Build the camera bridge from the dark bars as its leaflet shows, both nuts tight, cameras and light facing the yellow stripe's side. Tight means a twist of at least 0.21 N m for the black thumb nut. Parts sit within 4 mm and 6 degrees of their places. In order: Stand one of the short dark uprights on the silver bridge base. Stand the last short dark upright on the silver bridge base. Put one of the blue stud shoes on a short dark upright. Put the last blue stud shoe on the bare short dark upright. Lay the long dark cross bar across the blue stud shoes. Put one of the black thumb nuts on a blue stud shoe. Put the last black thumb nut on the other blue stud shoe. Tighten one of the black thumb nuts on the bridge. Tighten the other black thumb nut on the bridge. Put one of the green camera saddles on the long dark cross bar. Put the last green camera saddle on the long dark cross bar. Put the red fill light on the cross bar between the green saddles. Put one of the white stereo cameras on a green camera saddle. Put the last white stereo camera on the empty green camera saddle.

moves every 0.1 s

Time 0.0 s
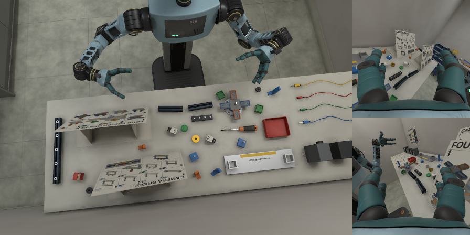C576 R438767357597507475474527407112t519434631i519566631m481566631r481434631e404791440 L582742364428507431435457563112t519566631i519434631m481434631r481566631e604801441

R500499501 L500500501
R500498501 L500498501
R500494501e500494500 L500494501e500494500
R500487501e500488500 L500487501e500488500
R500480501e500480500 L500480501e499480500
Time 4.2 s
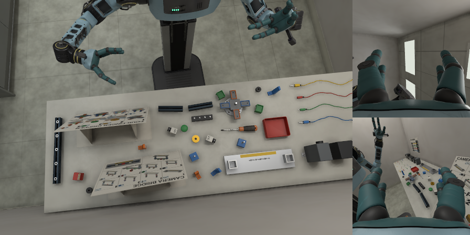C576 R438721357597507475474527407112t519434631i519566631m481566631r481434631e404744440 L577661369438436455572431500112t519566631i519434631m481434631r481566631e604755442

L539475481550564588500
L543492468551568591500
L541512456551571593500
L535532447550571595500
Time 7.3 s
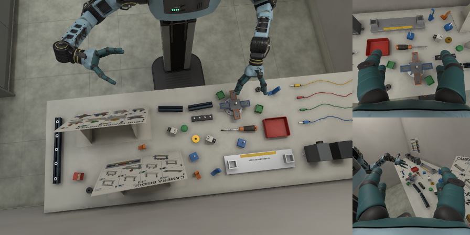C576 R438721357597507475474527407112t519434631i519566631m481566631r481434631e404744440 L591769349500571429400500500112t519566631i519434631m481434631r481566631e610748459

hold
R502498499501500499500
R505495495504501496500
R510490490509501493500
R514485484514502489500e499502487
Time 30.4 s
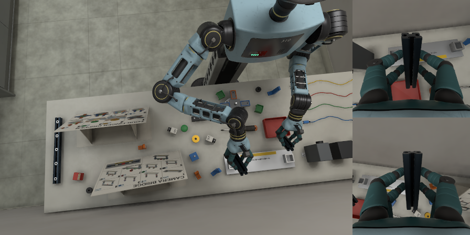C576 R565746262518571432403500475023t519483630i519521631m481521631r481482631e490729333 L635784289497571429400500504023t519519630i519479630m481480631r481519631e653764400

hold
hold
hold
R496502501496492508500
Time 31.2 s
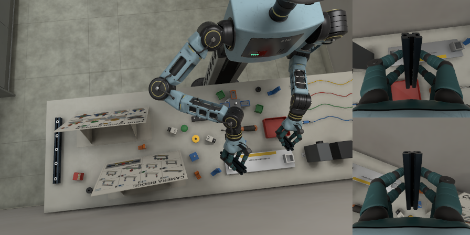C576 R561749262517568428415474455023t519482630i519521631m481521631r481482631e485726336 L634784289497571429400500505023t519519630i519479630m481480631r481519631e653764400

R479514498481460546500
R480515499481460548500e480481513
R482516499481460550500e484482511
R484515499481461551500e488485509
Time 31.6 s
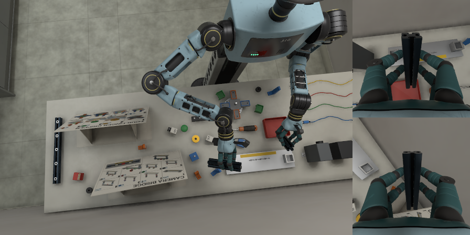C576 R554754260516561422466430438023t519482631i519521631m481521631r481482631e478720340 L634784289497571429400500505023t519519630i519479630m481480631r481519631e653764400

R486515499481462553500e490488508
R488515500481464554500e492491506
R490516500481465554500
R491516500481467555500
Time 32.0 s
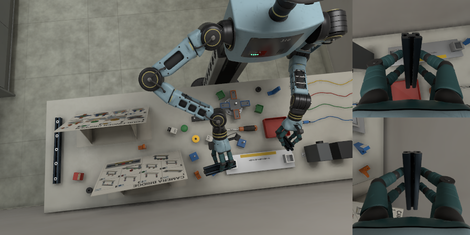C576 R550759260516553417536418455023t519482631i519521631m481521631r481482631e476717343 L634784289497571429400500504023t519519630i519479630m481480631r481519631e653764400

R493515500481468556500
R496515500482470557500
R498515501482471558500
R501515501482472558500e505501493
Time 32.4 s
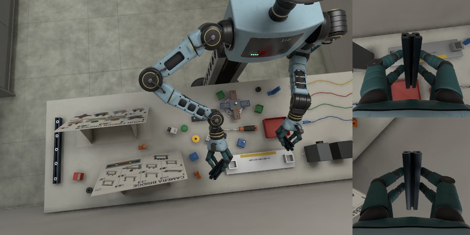C576 R548764259515545412588453490023t519482631i519521631m481521631r481482631e476717343 L634784289497571429400500504023t519519630i519479630m481480631r481519631e653764400

R502515501482473559500e507502491
R504515501482475560500e509503489
R506515501482476560500e511504487
R508515501482478561500e513505485
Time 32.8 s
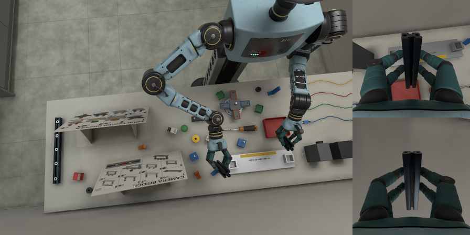C576 R549769259514537408596518522023t519482631i519521631m481521631r481482631e478718340 L634784289497571429400500504023t519519630i519479630m481480631r481519631e653764400

R510516501482479561500e515506484
R512516502482480562500e518507482
R514515502483482562500e520507481
R516515503483484563500e524508479
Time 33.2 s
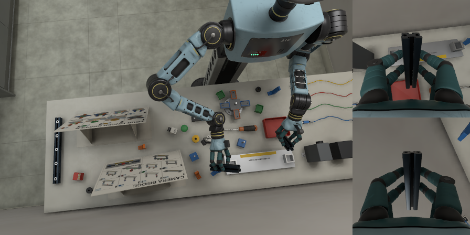C576 R552774259513528405556577530023t519482631i519521631m481521631r481482631e483720334 L634784289497571429400500504023t519519630i519479630m481480631r481519631e653764400

R518515502483485563500e527508478
R520515503483487564500e531509477 Lt500473488
R522515503483488564500e535509477
R524515503483490565500
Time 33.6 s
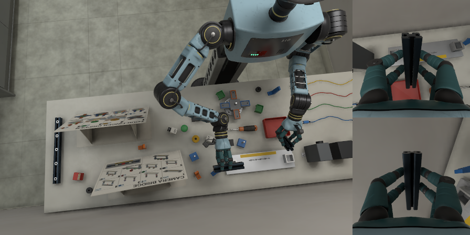C576 R558779259512519402487598517023t519482631i519521631m481521631r481482631e492722327 L634784289497571429400500504023t519519630i519480630m481480631r481519631e653764400

R525515503484491565500
R528515503484493565500
R529515504485494565500
R530514504485496562500e543517491
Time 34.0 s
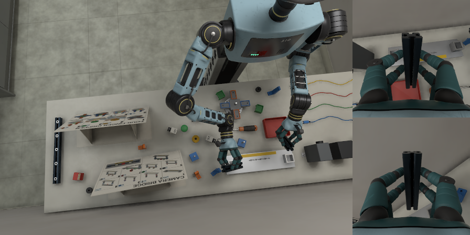C576 R566784259510509401425566498023t519482631i519521631m481521631r481482631e505726321 L634784289497571429400500504023t519519630i519480630m481480631r481519631e653764400

R529513504486497558500e541517495
R526511504488498550500e532519501
R521509503491499540500e524515503
R513505503494500526500
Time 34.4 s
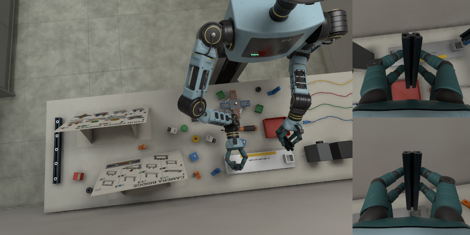C576 R575788260510501400401513490023t519482631i519521631m481521631r481482631e517732320 L635784289497571429400500504023t519519630i519480630m481480631r481519631e653764400

hold
hold
R500500501
hold
R500499501500499500500
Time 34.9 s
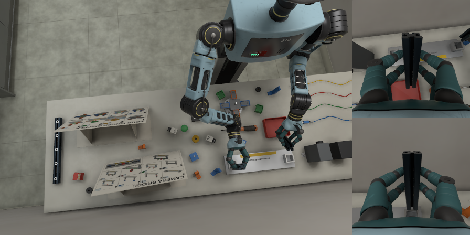C576 R576788260510500400400501490023t519482631i519521631m481521631r481482631e519733321 L634784289497571429400500504023t519519630i519480630m481480631r481519631e653764400

R500499501
hold
hold
R500506508
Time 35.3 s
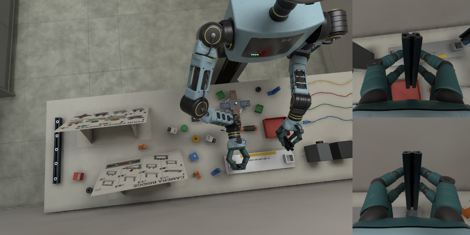C576 R576788260510500401401500490023t519482631i519521631m481521631r481482631e518733321 L635784289497571429400500504023t519519630i519480630m481480631r481519631e653764400

R500512515499500501500
R500515516
R500514512
R500512507
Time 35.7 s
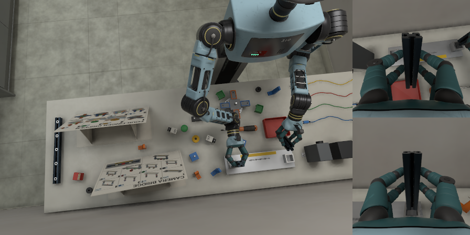C576 R576792264510499401401500490023t519482631i519521631m481521631r481482631e520736322 L635784289497571429400500504023t519519630i519480630m481480631r481519631e653764400

R500511504
R499509502
R500509501
R500509501
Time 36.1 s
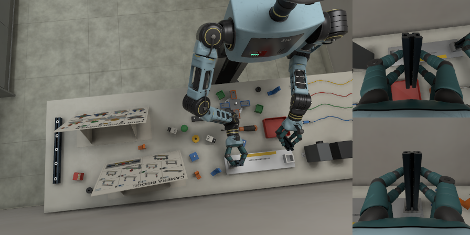C576 R576796264510499401401499490023t519482631i519521631m481521631r481482631e521738324 L635784289497571429400500504023t519519630i519480630m481480631r481519631e653764400

R500510501
R500511501
R500513501
R500513502e505512509
